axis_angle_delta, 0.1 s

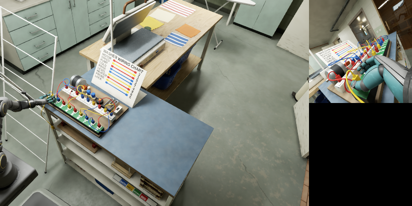R 597 206 978, 97 9 -20, 11 -99 6, 30, tips 13 18 104, 18 61 105, 3 61 105. Base. Camera -66 -821 2156, 63 25 -73, 48 -87 12

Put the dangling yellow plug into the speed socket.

position: -2.5 -1.0 2.0; rotation: 0.01 0.02 1.00 8.1; gripper: 3.0; thumb: 0.0 0.0 0.0; index: 0.1 0.0 0.0; middle: 0.0 0.0 0.0
base: 0.0 0.0 0.0
